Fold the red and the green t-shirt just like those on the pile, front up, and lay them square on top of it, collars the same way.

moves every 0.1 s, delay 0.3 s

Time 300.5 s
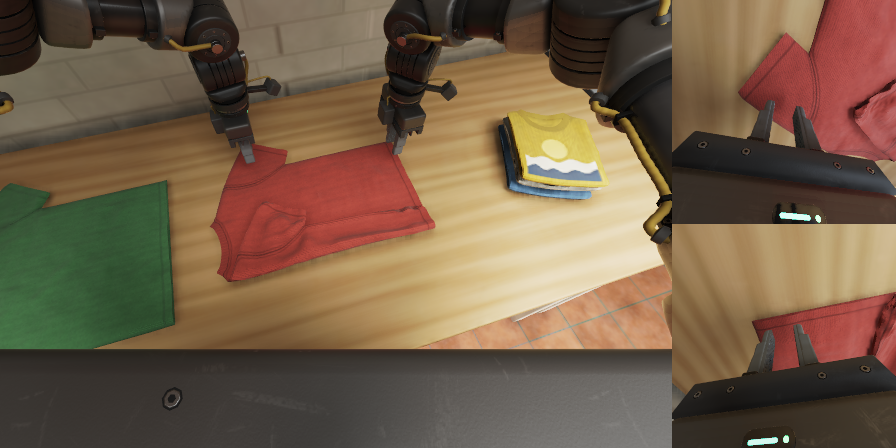C560 R533635380500600500531500405028e569543336 L452635372500600500531500405028e416537331 E500560

R499500501 L499500502
R499501503 L498501506
R498502506 L496502510
R497503508 L495504514
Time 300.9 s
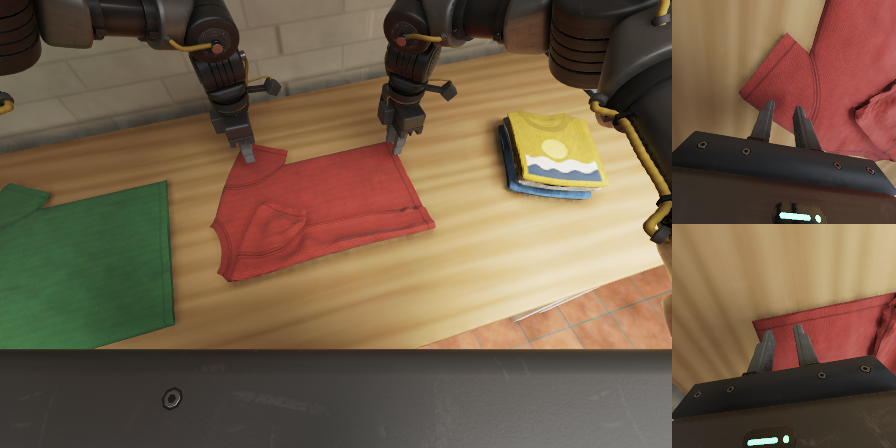C560 R533635381500600500531500405028e569543336 L452635372500600500531500405028e416537331 E500560

R496504510 L494505517
R497505510 L495506517
R496505509 L495506515
R498506507 L496507512
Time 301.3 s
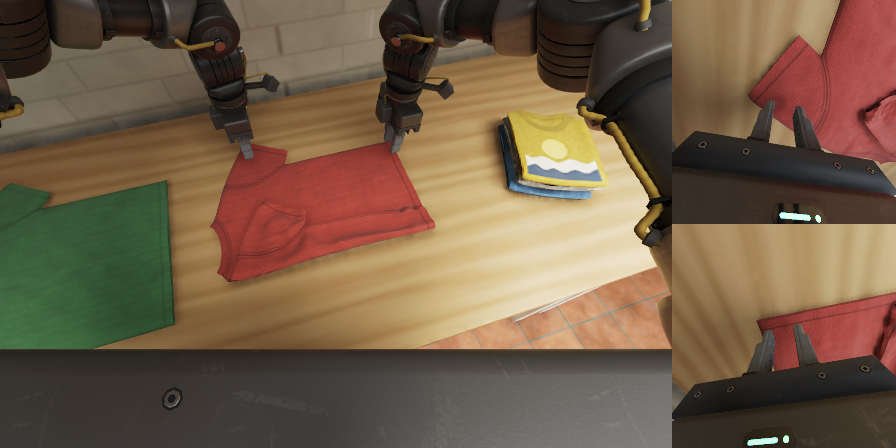C560 R532637383500600500531500405028e565545336 L450636377500600500531500405028e419539331 E500560

R498507505 L497508509
R499508504 L498509506
R499509503 L499509504
R499509502 L500509502
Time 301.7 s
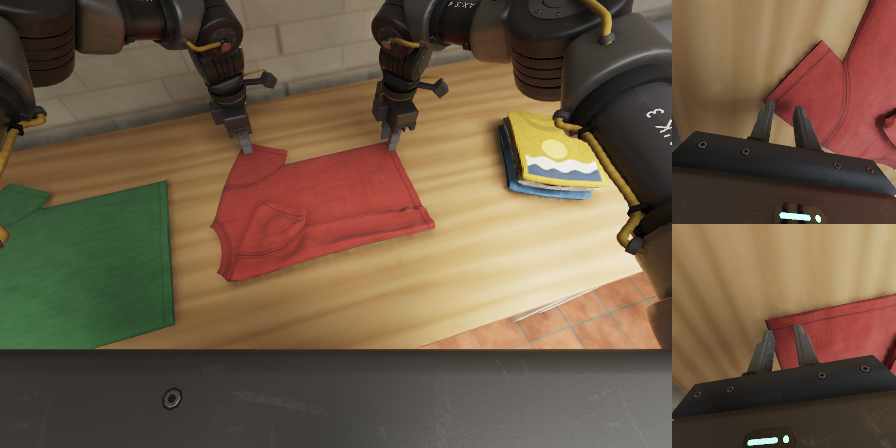C560 R531639386500600500531500405028e560548336 L448639383500600500531500405028e423542332 E500560

R500508501 L500508502
R500506501 L500506501
R500504500 L500504500
R500503500 Le498506500
